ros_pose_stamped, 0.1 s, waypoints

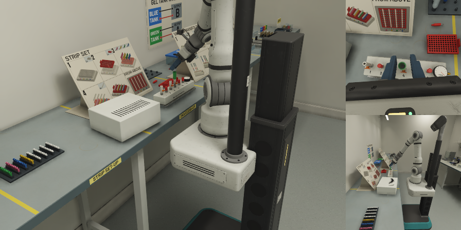R 418 -207 1005, 64 15 -76, 21 -98 -2, 28. Base. Camera -444 1002 1463, 53 -73 -43, -82 -58 -2
pose: {position: {x: 0.4176, y: -0.2073, z: 1.0053}, orientation: {x: -0.932, y: -0.098, z: -0.346, w: 0.045}}
gripper: {position: 0.0276}
base: {forward: 0.0000, left: 0.0000, turn_left: 0.000}

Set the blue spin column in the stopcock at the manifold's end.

pose: {position: {x: 0.5330, y: -0.2545, z: 0.9903}, orientation: {x: -0.938, y: -0.057, z: -0.340, w: 0.030}}
base: {forward: -0.0003, left: 0.0001, turn_left: 0.001}
